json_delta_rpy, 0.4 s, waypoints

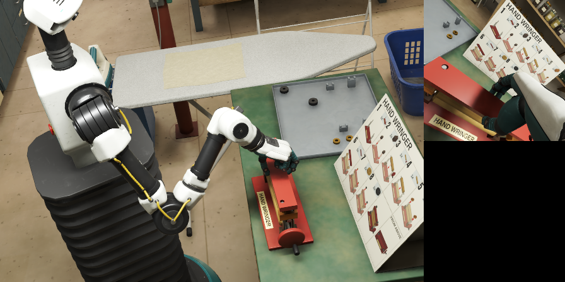R 433 -330 177, -2 -4 -100, 96 -28 0, 42, tips 16 17 125, 25 74 126, 6 74 126, -10 43 56, -22 42 51. Base. Camera -48 -1314 1291, 22 71 -66, 90 -41 -14

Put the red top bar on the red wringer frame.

{"arm": {"position": {"x": -0.7, "y": -0.6, "z": 1.8}, "rotation": {"roll": 1.3, "pitch": -0.4, "yaw": 0.0}, "grip": 0.29, "thumb": {"thumb_x": 1.9, "thumb_y": 30.2, "thumb_z": -8.1}, "index": {"index_x": -2.6, "index_y": -14.9, "index_z": -3.2}, "middle": {"middle_x": -0.8, "middle_y": -14.9, "middle_z": -4.4}, "ring": {"ring_x": -0.2, "ring_y": 0.2, "ring_z": -0.1}, "little": {"little_x": 0.4, "little_y": 0.0, "little_z": 0.0}}}
